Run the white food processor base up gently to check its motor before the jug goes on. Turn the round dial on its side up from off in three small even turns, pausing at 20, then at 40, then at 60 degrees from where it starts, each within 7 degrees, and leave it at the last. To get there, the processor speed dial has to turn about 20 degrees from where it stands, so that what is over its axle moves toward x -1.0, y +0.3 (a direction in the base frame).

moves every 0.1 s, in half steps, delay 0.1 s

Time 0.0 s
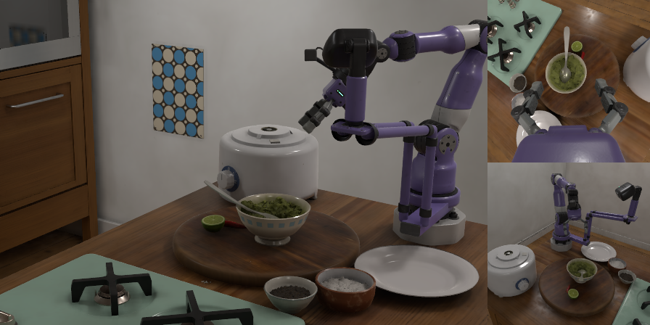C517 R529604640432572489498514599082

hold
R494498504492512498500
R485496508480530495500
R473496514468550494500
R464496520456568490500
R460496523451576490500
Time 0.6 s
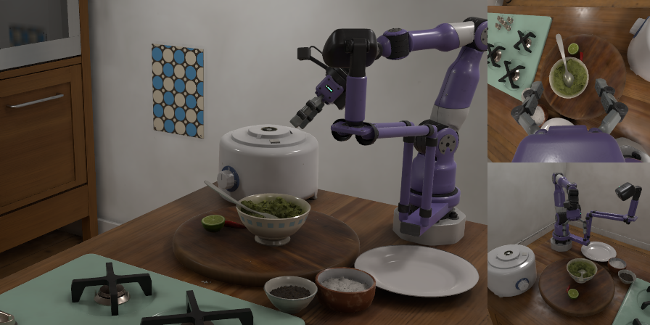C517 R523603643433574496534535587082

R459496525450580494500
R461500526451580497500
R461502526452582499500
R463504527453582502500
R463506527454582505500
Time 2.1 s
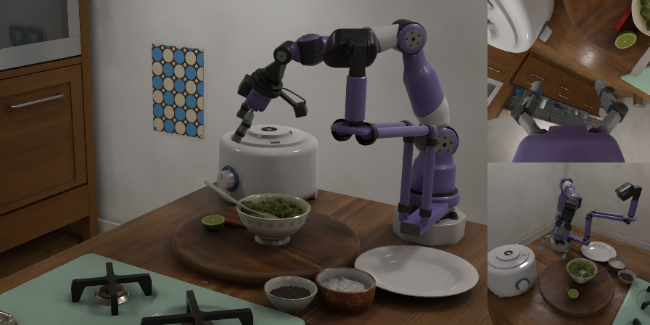C517 R496612666456583533481527406082

R480528528468586525500
R482530529470586526500
R484532530472586527500
R485532531474586527500
R486534529477586529500
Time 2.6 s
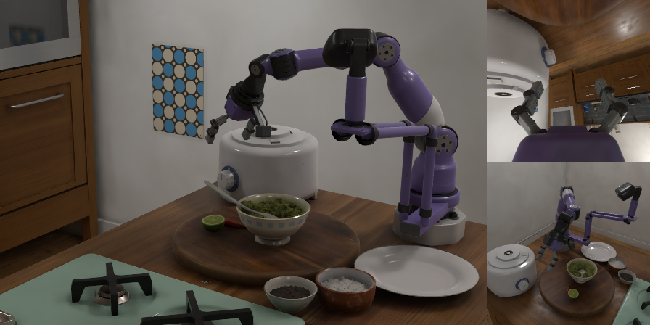C517 R490621675469585542410487459082

R489536528479586530500
R493538530481586531500
R494540531481586531500
R496538527484580530500
R498534523489572528500
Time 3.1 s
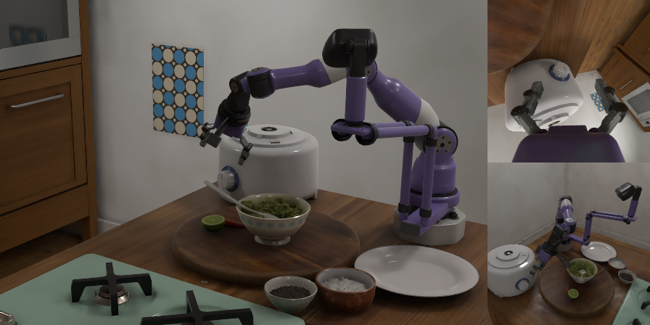C517 R488632683481586547418460540082

R498528519492558523500
R499522515494544517500
R500512509497526512500
R501504503498510504500
hold
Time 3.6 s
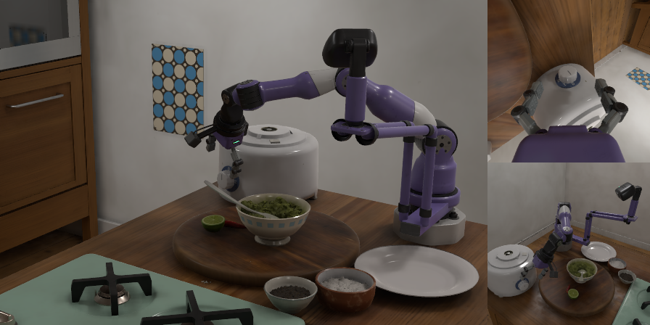C517 R488637687486586548443453568082

hold
R501514507500500500482
R500530518
R502536523
R504538524
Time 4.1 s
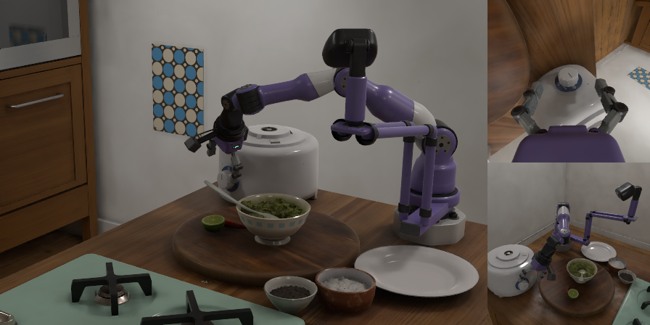C517 R488643690487586549443453568081

R502534523499500502474
R501528521
R502520514500502500500
R502512510
R500506504
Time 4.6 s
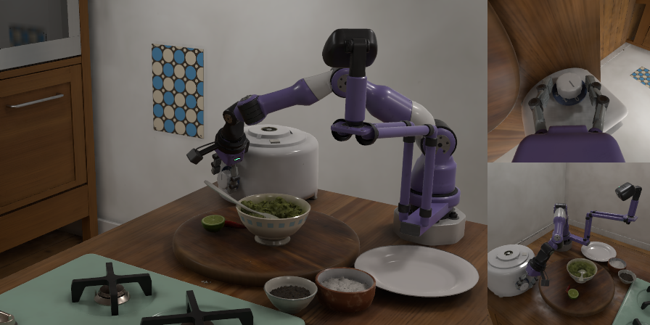C517 R489649695487587548445453569055

hold
hold
R500500500500500500478
hold
hold
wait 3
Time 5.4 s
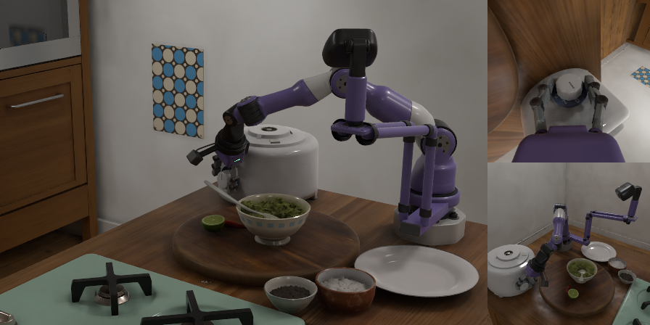C517 R489650695487587548444453569045

hold
hold
R500500500506500505500
R500500500513500510500
R500500500516498512500
R500500500519498516500
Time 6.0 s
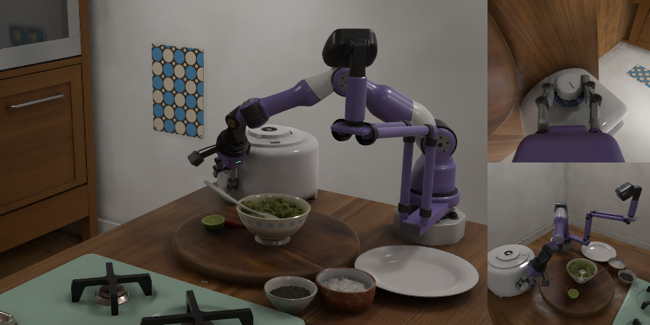C517 R489650695484583553447448566041

R500500500521500517500
R500500500521500517500
R500500500516500512500
R500500500512498508500
R500500500506498505500
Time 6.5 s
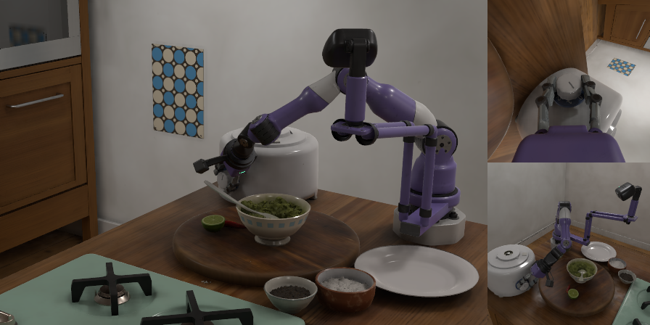C517 R489650695472569567456429555041

hold
hold
R500500500501500498512
hold
hold
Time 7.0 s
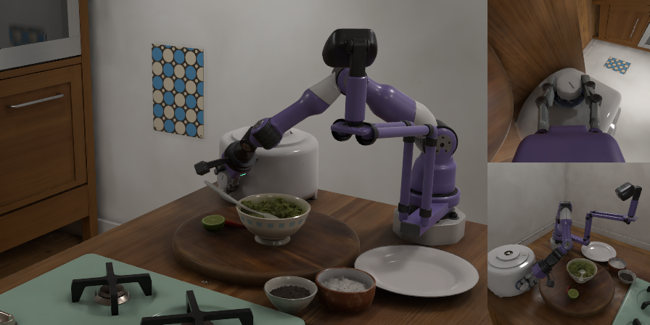C517 R489650695471566569458426553041

hold
hold
hold
R500500500498500499500
R500500500490500493500
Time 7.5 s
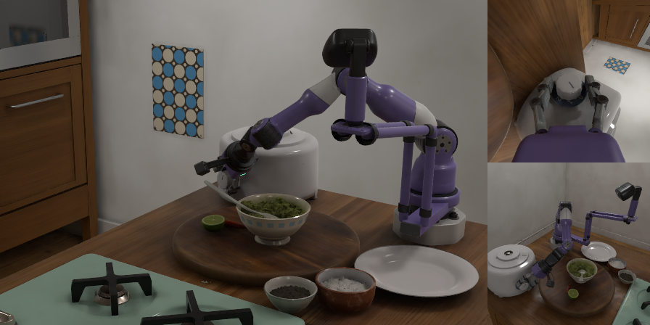C517 R489650695471566569457426553053

R500500500483500485500
R502500501476500480500
R500500500473500478500
R499500502474500476500
R500500500475500477500
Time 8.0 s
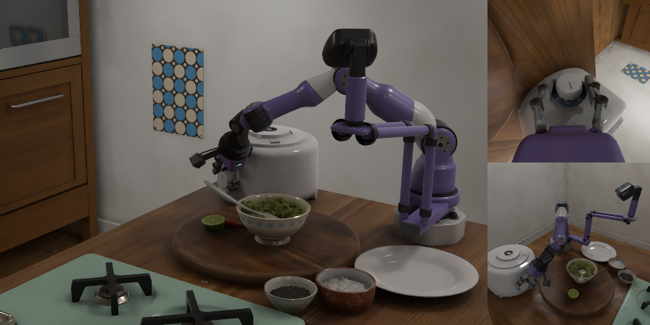C517 R489650695483583554447446566053

R500500500477500483500
R500500500480500486500
R500500500489500490500
hold
hold
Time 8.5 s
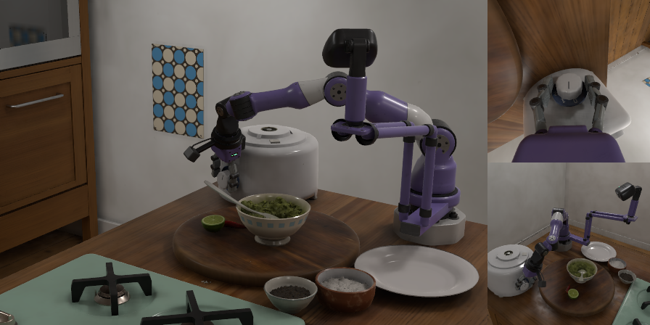C517 R489650695495592539441466573053

R500500500500500500480
hold
hold
hold
hold
hold
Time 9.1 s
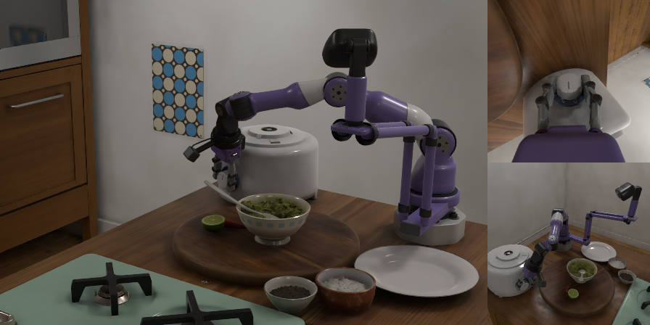C517 R489650695495592539441466573041

R500500500502500501500
R500500500506500505500
R500500500511500510500
R500500500516500514500
R500500500519500516500
R500500500521500517500
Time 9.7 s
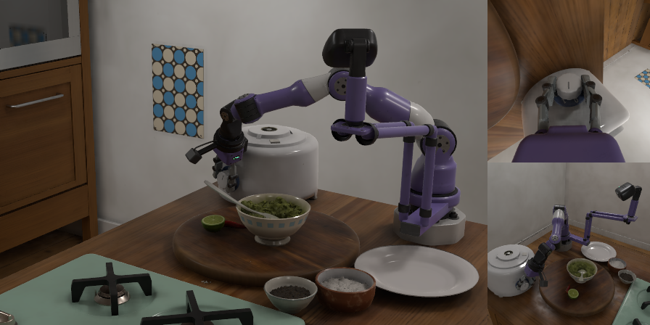C517 R489650695487587548444453569041

R500500500521500517500
R500500500517500515500
R500500500511500510490
R500500500505500504500
hold
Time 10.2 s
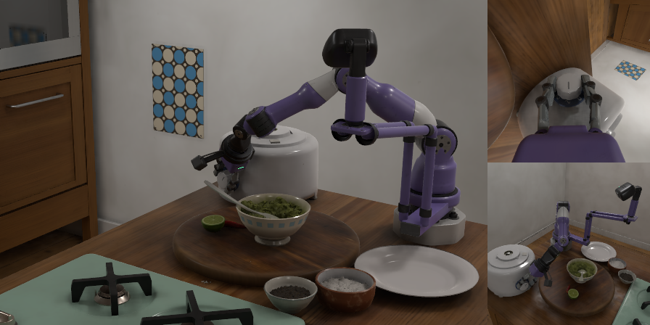C517 R489650695477576561451437560041

hold
hold
hold
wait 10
R500500500506500505500
R500500500513500510500
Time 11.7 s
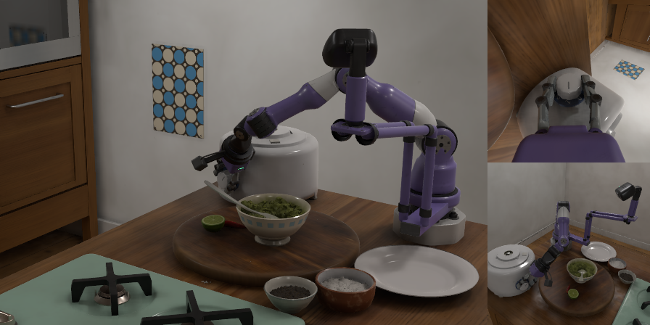C517 R489650695477575561451436560041

R500502500517500515500
R500502500521500517500
R500502500523500517500
R500502500523500517500
R500500500518500513500
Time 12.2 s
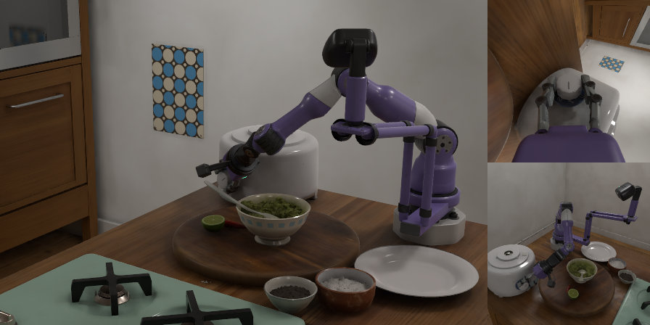C517 R489650695466559574462420547041

R500500500513500510500
hold
R500500500502500501500
hold
hold
R500500500500500500517
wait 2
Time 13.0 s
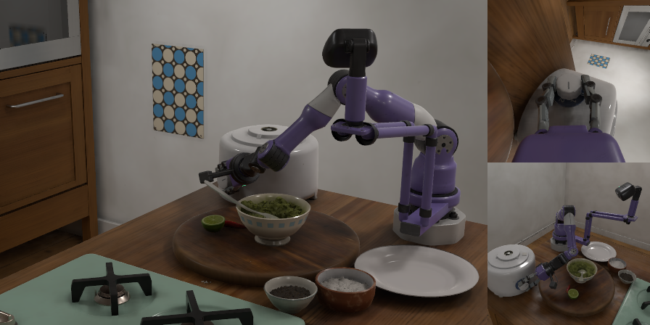C517 R489650695462548579469413538041

hold
hold
hold
R499496493498498499524
R493486477494496499500
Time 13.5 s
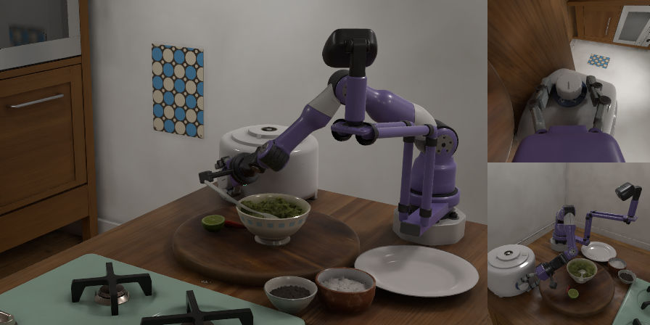C517 R489649694462548579469413538067

R490468464486494498500
R488448461479490497500
R486436465476486495500
R487430472474486494500
R489428477473486496500
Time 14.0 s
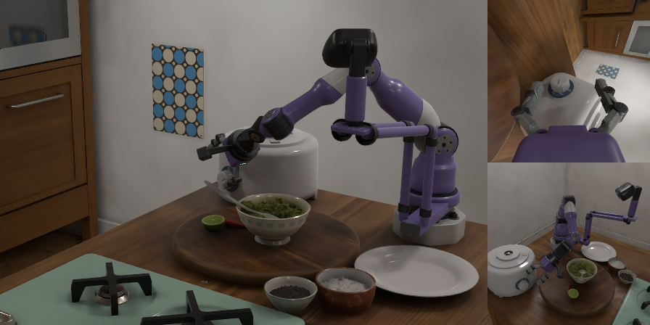C517 R486637685457562566462422550082

R492432485477488498500
R494444490481490498500
R494458493487492498500
R495474496492496498500
R498490499
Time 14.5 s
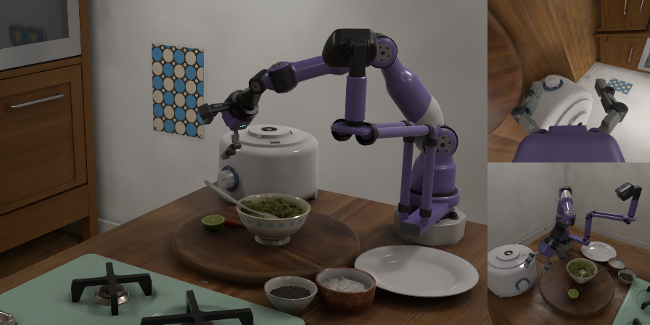C517 R484621681453574549455433559082

hold
hold
R500500500
hold
hold
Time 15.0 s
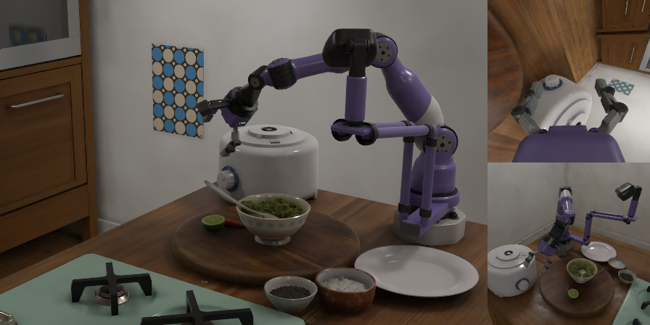C517 R484621681453574548455433559082

hold
hold
hold
hold
hold
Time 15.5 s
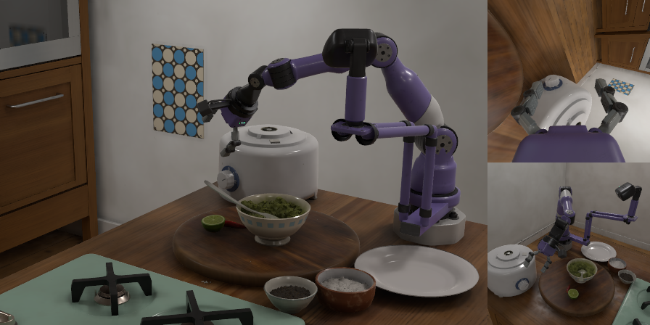C517 R484621681453574548455433559082

done
